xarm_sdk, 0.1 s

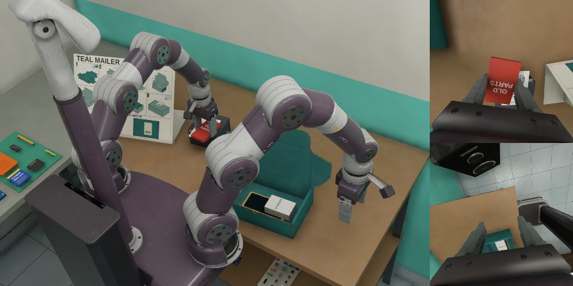R 375 -386 240, -1 1 -100, -100 -1 1, 68. L 508 224 126, 0 0 -100, 1 100 0, 56. Base. Camera -440 -718 1311, 53 50 -69, 61 -78 -11
right.set_servo_cartesian([375.3, -386.5, 239.9, 179.5, 0.4, -89.6])
right.set_gripper_position(618)
left.set_servo_cartesian([507.8, 223.9, 125.8, 179.9, -0.2, 179.4])
left.set_gripper_position(507)
base.move(0.0, 0.0, 0.0)

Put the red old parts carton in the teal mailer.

right.set_servo_cartesian([375.3, -386.8, 239.7, 179.5, 0.3, -89.6])
left.set_servo_cartesian([507.8, 223.5, 126.0, 179.9, -0.2, 179.4])
left.set_gripper_position(419)
base.move(-32.4, -49.5, 2.4)
